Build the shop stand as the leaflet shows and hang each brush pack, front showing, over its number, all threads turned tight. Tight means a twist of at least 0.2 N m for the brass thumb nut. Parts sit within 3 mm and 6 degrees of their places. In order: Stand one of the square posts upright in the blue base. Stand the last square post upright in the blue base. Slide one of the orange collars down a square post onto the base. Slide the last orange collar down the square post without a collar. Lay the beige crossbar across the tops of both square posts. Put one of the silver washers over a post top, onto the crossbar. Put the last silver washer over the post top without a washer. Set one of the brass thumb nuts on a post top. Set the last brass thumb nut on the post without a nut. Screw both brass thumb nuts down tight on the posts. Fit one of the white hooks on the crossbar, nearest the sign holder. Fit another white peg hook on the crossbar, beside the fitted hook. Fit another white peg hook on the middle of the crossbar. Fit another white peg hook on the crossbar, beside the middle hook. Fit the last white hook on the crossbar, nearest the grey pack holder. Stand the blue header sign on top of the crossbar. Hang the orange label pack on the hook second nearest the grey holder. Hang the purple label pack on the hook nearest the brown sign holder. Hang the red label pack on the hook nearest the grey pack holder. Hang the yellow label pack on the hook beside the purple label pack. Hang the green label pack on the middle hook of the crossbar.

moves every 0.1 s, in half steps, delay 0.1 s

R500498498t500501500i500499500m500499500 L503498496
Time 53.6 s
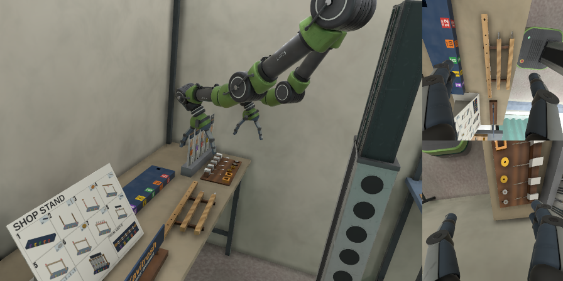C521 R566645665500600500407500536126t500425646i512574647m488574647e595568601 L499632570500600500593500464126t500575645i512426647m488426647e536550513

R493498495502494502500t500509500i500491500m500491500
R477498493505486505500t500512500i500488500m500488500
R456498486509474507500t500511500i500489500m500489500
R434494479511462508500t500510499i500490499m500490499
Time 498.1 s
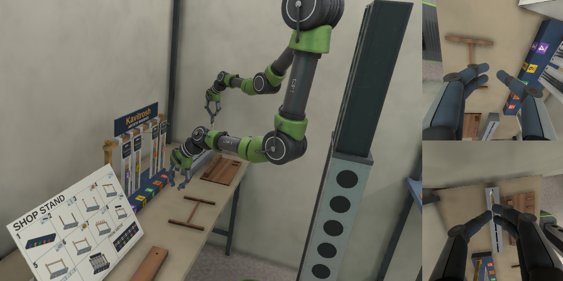C521 R516632706508599514593498462000t500492645i512507646m488507647e571564617 L481658532490599503403490521013t500516645i512486647m488486647e562582467

R501470496
R501464496
R500454498
R502448498
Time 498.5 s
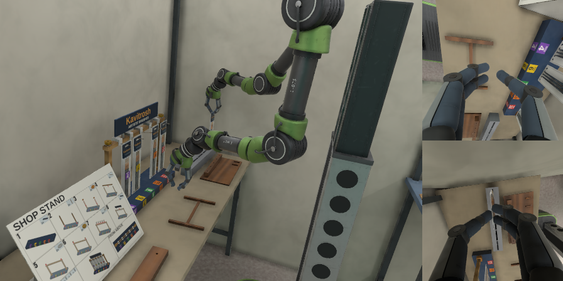C521 R516628706508599514593498462000t500492645i512507646m488507647e572564617 L481658532490599503403490521013t500516645i512486647m488486647e562582467

R502446498
R502452498
R501468496
hold
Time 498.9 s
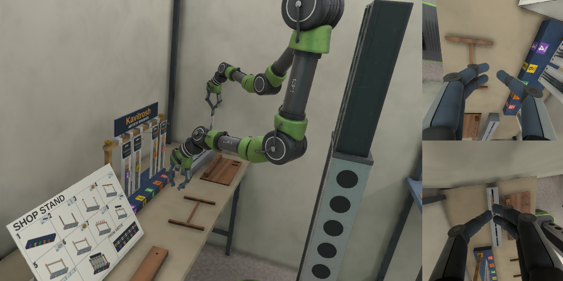C521 R516619706508599514593498462000t500492645i512507646m488507647e572565617 L481658532490599503403490521013t500516645i512486647m488486647e562582467

hold
hold
hold
B499505500
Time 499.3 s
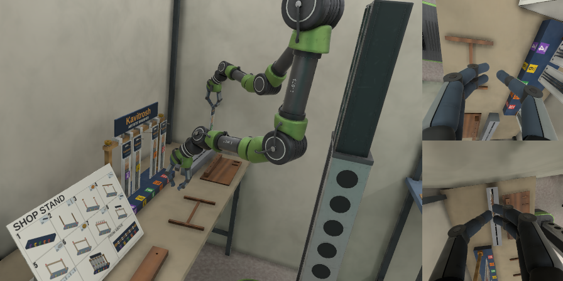C521 R516619706508599514593498462000t500492645i512507646m488507647e572565617 L481658532490599503403490521013t500516645i512486647m488486647e562582467

R502496498 B498514500
B496524500
L499498490 B494534500
B492543501
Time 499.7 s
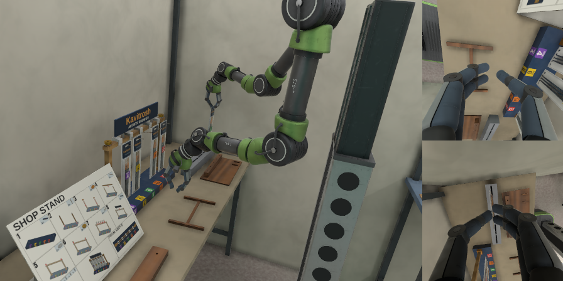C521 R515619700508599514593498462000t500492645i512507646m488507647e571565611 L480658527490599503403490521013t500516645i512486647m488486647e561582461

B492551501
B491557501
B490562500
B488566500
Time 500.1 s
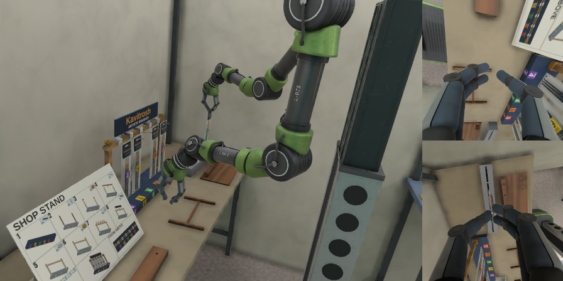C521 R510618676508599514593498463000t500492645i512507646m488507647e567565591 L476658503490599503403490521013t500516645i512486647m488486647e557582441

B488569501
B488570501
B489569501
B489567500
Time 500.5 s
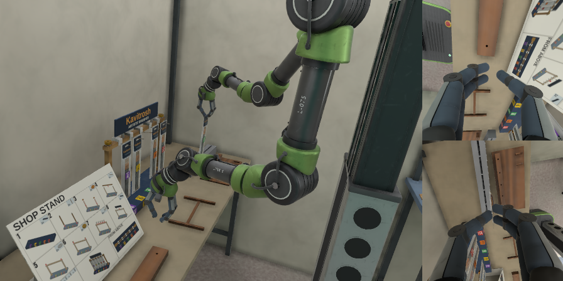C521 R505618648508599514593498463000t500492645i512507646m488507647e562565562 L471658474490599503403490521013t500516645i512486647m488486647e552582412

B489563501
B490558501
B492552501
B493545500
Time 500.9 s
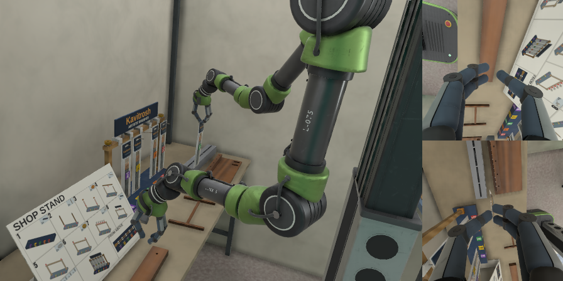C521 R500618621508599514593498463000t500492645i512507646m488507647e557564535 L466658447490599504403490520013t500516645i512486647m488486647e548582385

B494536500
B495526500
B497516500
R503504505498500502500 B499507500
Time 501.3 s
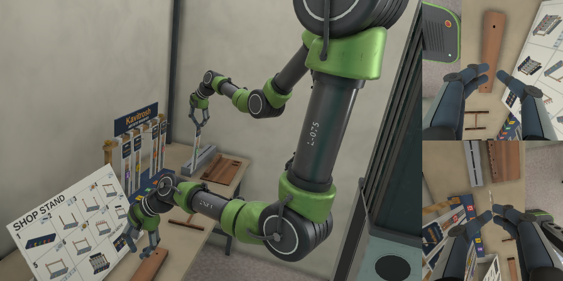C521 R497618606508599514593498463000t500492645i512507646m488507647e554564520 L463658433491599504403490520013t500516645i512486647m488486647e545582369

hold
hold
hold
hold
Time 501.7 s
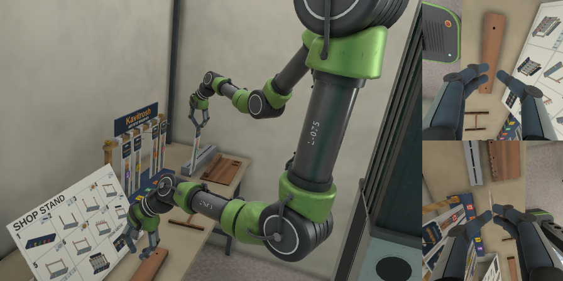C521 R497619607507599513593498463000t500492645i512507646m488507647e554564518 L463658433490599503403490520013t500516645i512486647m488486647e544582368

hold
hold
hold
R502498500
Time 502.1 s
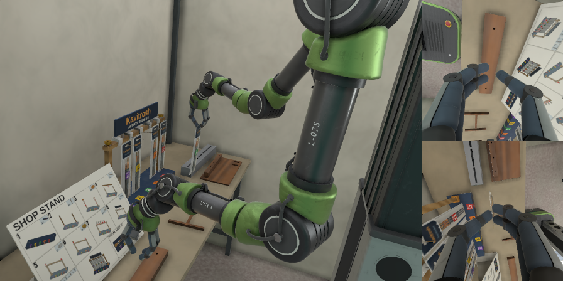C521 R497618606507599513593498463000t500492645i512507646m488507647e554564518 L463658432490599503403490520013t500516645i512486647m488486647e545582367

hold
hold
hold
hold
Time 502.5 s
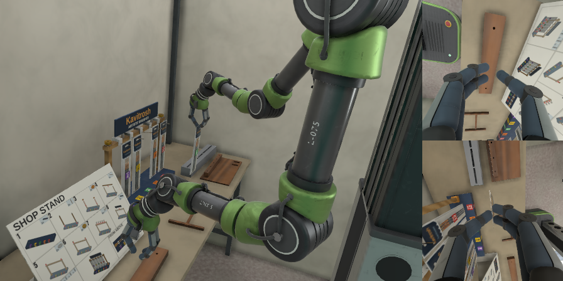C521 R497619607507599513593498463000t500492645i512507646m488507647e554564518 L463658433490599503403490520013t500516645i512486647m488486647e545582368

R489494480
R473494464500498500500
R450492439502494502500
R434490420502492502500
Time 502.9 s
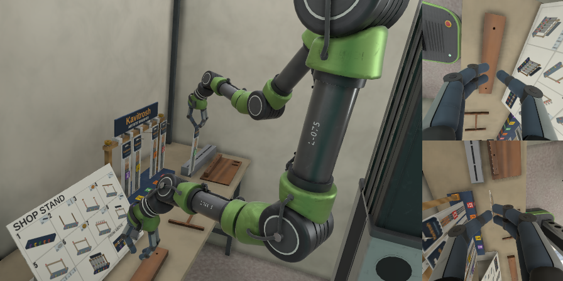C521 R494618603507599513593498464000t500492645i512507646m488507647e553565517 L464658433490599503403490520013t500516645i512486647m488486647e545582367

R421488402502492502500
R412484391502492502500
R409484384501492504500
R409484382501490504500
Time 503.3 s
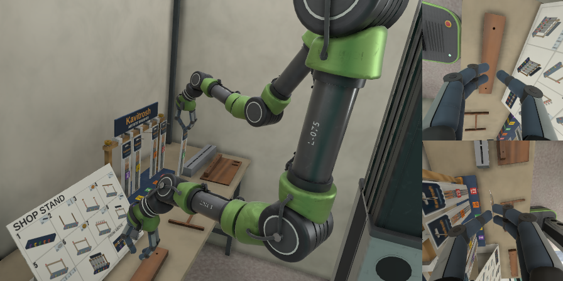C521 R481616587505599515595500468000t500492645i512507646m488507647e551568509 L463658433490599503403490520013t500516645i512486647m488486647e545582368

R415486387499490504500
R421488396500492502500
R431492418500494502500
R439496443500494502500
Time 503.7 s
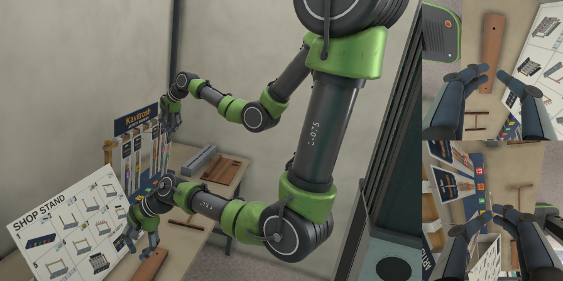C521 R466614569503599516596502473000t500492645i512507646m488507647e548570501 L463658433490599503403490520013t500516645i512486647m488486647e545582368

R448500471
R455504490
R472502500
R486500502
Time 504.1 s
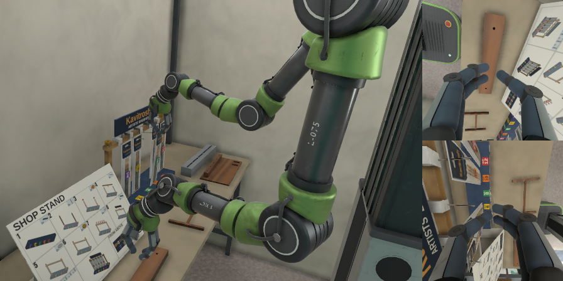C521 R457615564502599515597502475000t500492645i512507646m488507647e543569500 L463658433490599503403490520013t500516645i512486647m488486647e545582368

hold
hold
hold
R500498502502500502500
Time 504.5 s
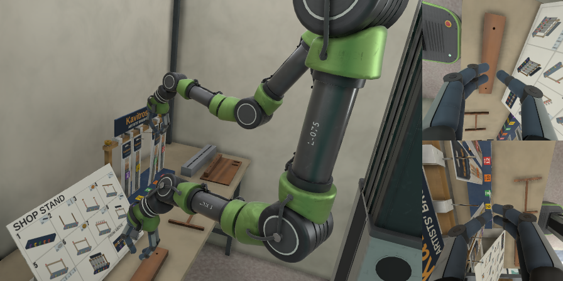C521 R455615564502599515597502475000t500492645i512507646m488507647e542568500 L463658433490599503403490520013t500516645i512486647m488486647e545582367

R495500507
R492500513i500495498m500492496
R490500513502500500500
R488500511
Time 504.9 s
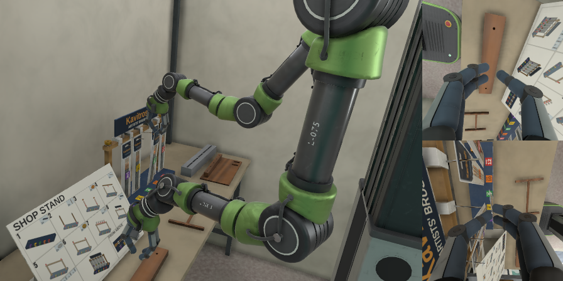C521 R454615566501599516597503475000t500492645i512507646m488507646e541567501 L463658433490599503403490520013t500516645i512486647m488486647e545582367

R489502507
R487500504
R485498504m500494497
R486498502
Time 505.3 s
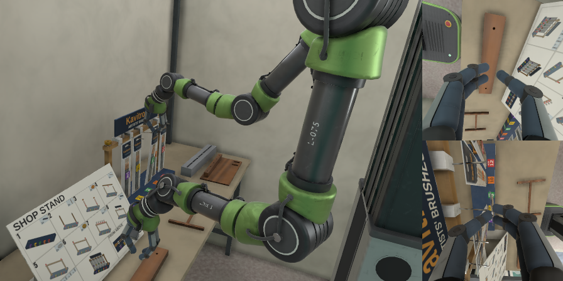C521 R452616567501599516597503475000t500492645i512508646m488506646e539565502 L463658433490599503403490520013t500516645i512486647m488486647e545582367

R488500502
R488500502
R490498503
R492498501
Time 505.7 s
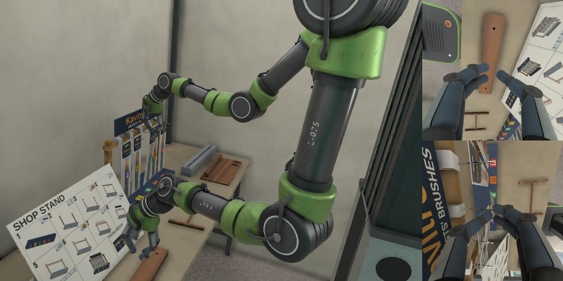C521 R449616568501599516597503475000t500493645i512508646m488507646e537563504 L463658433490599503403490520013t500516645i512486647m488486647e545582367

R494498501
hold
hold
R500498498
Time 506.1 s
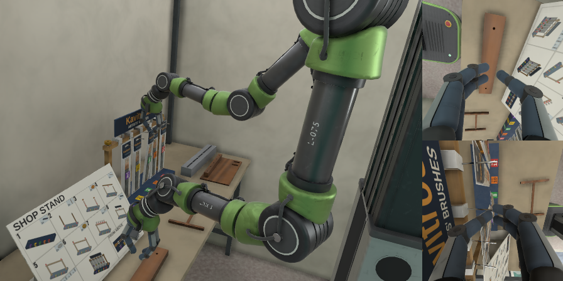C521 R448616569501599516597503475000t500493645i512508646m488507646e535562504 L463658433490599503403490520013t500516645i512486647m488486647e545582367

hold
hold
Rt500506497i500495498m500495498
Rt500502499i500498499m500498499
Rt500499500i500501500m500501500
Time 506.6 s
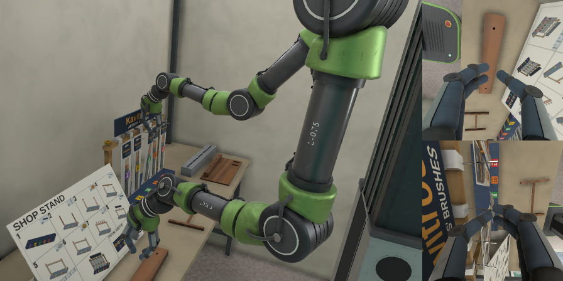C521 R448616569501599516597503475000t500492645i512508646m488507646e535562505 L463658433490599503403490520013t500516645i512486647m488486647e545582367

Rt500498500i500502500m500502500
Rt500497500i500504500m500503500
Rt500496500i500504500m500504500
Rt500494500i500505500m500505500
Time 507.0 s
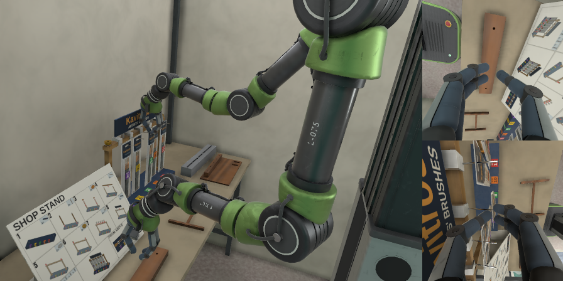C521 R448616569501599516597503475003t500490645i512510647m488509646e535562505 L463658433490599503403490520013t500516645i512486647m488486647e545582367

hold
Rm500503500
hold
R502498498500500502500
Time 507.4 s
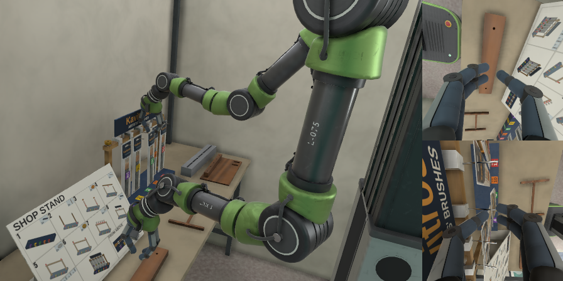C521 R448616569501599516597503475012t500485645i512514647m488514646e535562505 L463658433490599503403490520013t500516645i512486647m488486647e545582367

R502498500499502508500
R504498501498502518500
R506496503494504525500
R507498505494506531500
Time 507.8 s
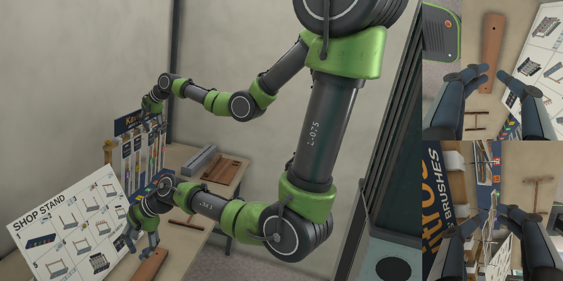C521 R448616569495599515596509475013t500484645i512514647m488514646e537563504 L463658433490599503403490520013t500516645i512486647m488486647e545582367

R507496507493506533500
R505500505493506535500
R504498503497504536500
R504500501501502536500
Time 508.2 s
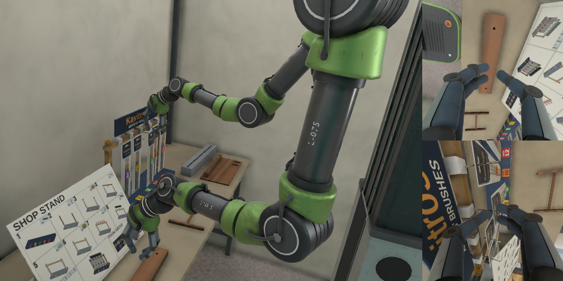C521 R448616570476596512592526471013t500484645i512515647m488514646e543567503 L464658433490599503403490520013t500516645i512486647m488486647e545582367

R504500501505502535500
R504500499509500536500
R503500496511500534500
R503500496512500532500
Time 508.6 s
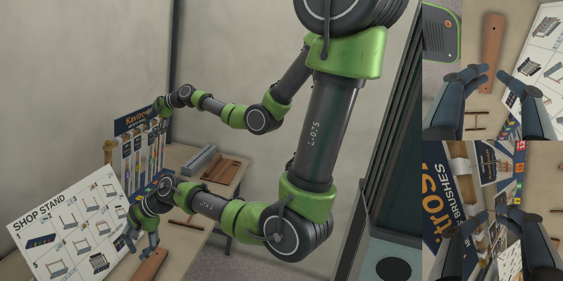C521 R448616570457589515584546471013t500484645i512515647m488514646e550572499 L463658433490599503403490520013t500516645i512486647m488486647e545582367

R500500498509500525500
R496500501507500519500
R490502503
R485502504
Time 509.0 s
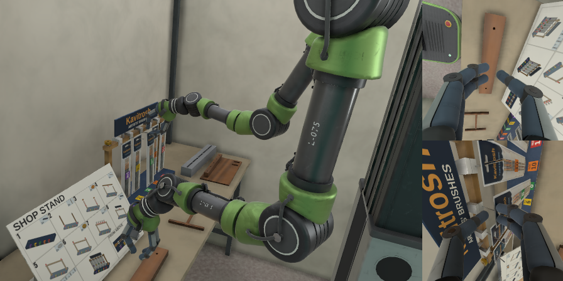C521 R447616571445581519577559474013t500484645i512515647m488514646e555574496 L463658433490599503403490520013t500516645i512486647m488486647e545582368

R481500505
R481502503
R488500502
hold
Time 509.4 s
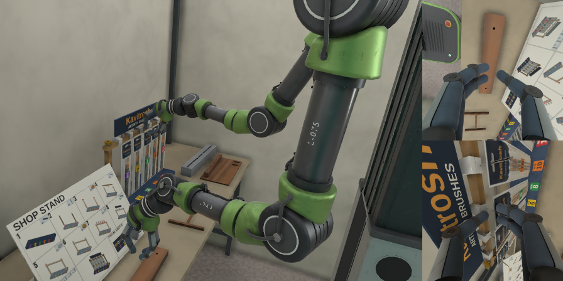C521 R444617572444580520576559474013t500484645i512515647m488514646e553573498 L463658433490599503403490520013t500516645i512486647m488486647e544582368

hold
hold
hold
hold
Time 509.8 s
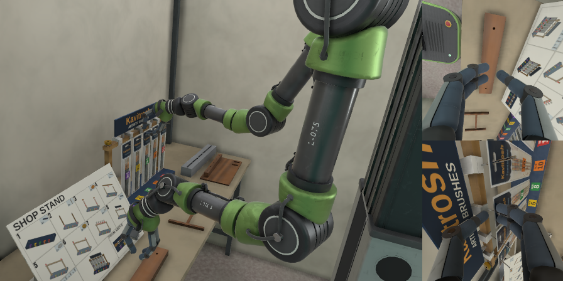C521 R444617572444580520576560474013t500484645i512515647m488514646e552573498 L463658433490599503403490520013t500516645i512486647m488486647e545582368

hold
hold
hold
hold
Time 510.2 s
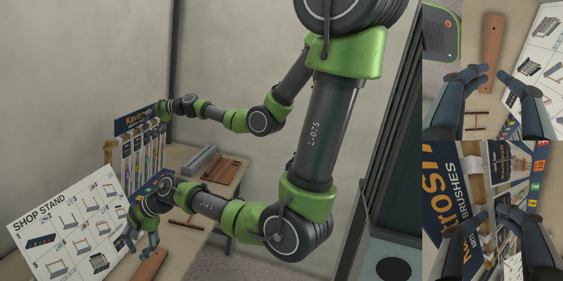C521 R444617572444580520576560474013t500484645i512515647m488514646e552573498 L463658433490599503403490520013t500516645i512486647m488486647e545582368

hold
R513482494
R523466491t500496500i500504500m500505500
R533456494
R536460505500500502500t500496500i500504500m500504500
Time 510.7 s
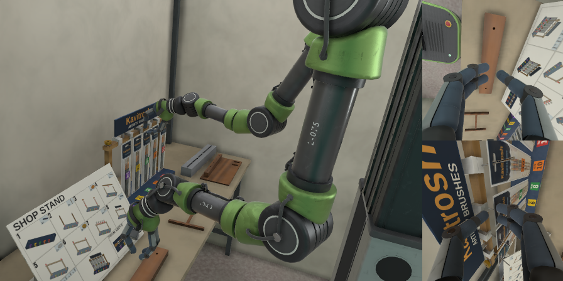C521 R445615572444580520576559474014t500484645i512515647m488515646e553573497 L463658433490599503403490520013t500516645i512486647m488486647e545582368

R535476527
R532492549499500504500
R528504562
R529508569501500504500
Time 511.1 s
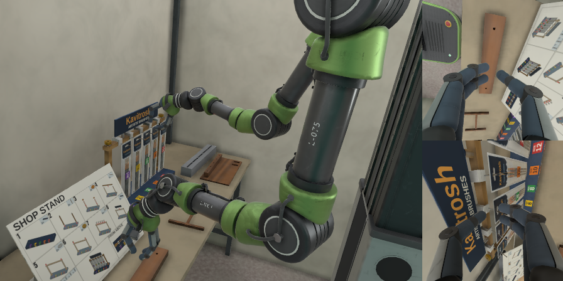C521 R451610575443580520576560474022t500480645i512519647m488519647e556574498 L464658433490599503403490520013t500516645i512486647m488486647e545582368

R527508564
R523506552501500504500
R516502532
hold
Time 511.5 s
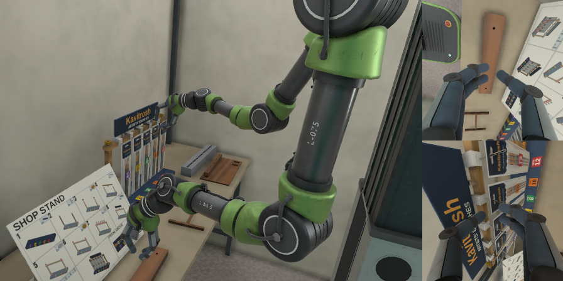C521 R455612587441579520574562475022t500480645i512519647m488519647e555572504 L463658433490599503403490520013t500516645i512486647m488486647e545582368

hold
hold
R517490490t500496500i500505500m500505500
R539482483t500491500i500509500m500509500
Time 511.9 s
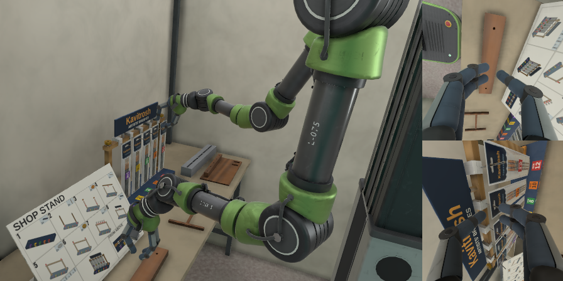C521 R456612589441578520574563475022t500480645i512519647m488519647e555571505 L463658433490599503403490520013t500516645i512486647m488486647e545582368

R566470475
R583460469
R594454465
R598452463
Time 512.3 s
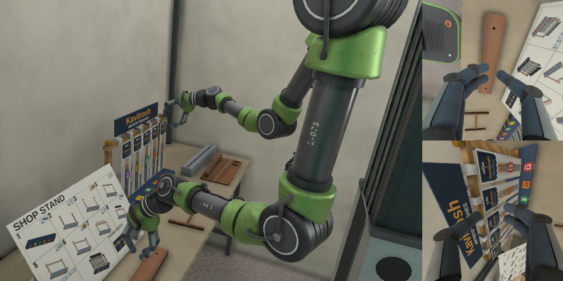C521 R466607585441578520574563475039t500471645i512527647m488527647e561575499 L463658433490599503403490520013t500516645i512486647m488486647e545582368

R598454463
R591458466
R577464470
R560472478
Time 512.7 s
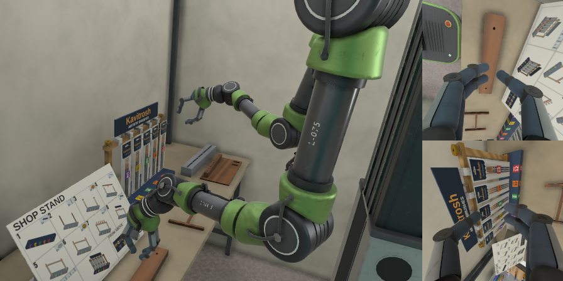C521 R483600579441578520574563475040t500471645i512528647m488528647e571579490 L464658433490599503403490520013t500516645i512486647m488486647e544582368

R536482485
hold
hold
hold
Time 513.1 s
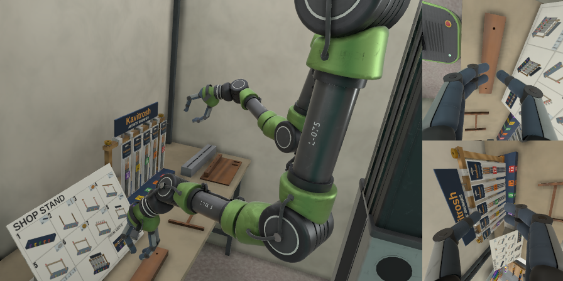C521 R489597577441578520574563475040t500471645i512528647m488528647e574580486 L463658433490599503403490520013t500516645i512486647m488486647e544582368

hold
hold
hold
hold
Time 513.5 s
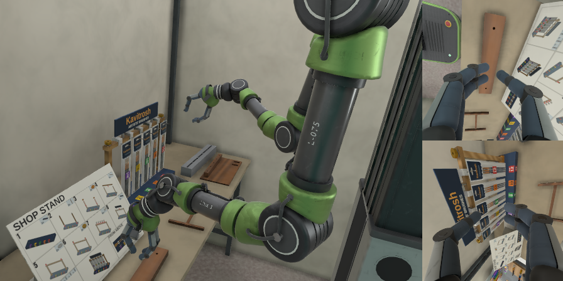C521 R489597577441578520574562475040t500471645i512528647m488528647e574580486 L463658433490599503403490520013t500516645i512486647m488486647e544582368

hold
hold
hold
hold
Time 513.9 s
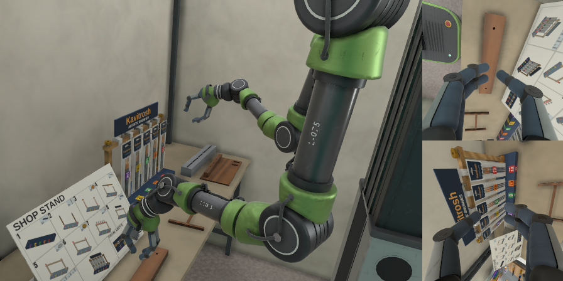C521 R489597577441578520574563475040t500471645i512528647m488528647e574580486 L463658433490599503403490520013t500516645i512486647m488486647e544582368

done
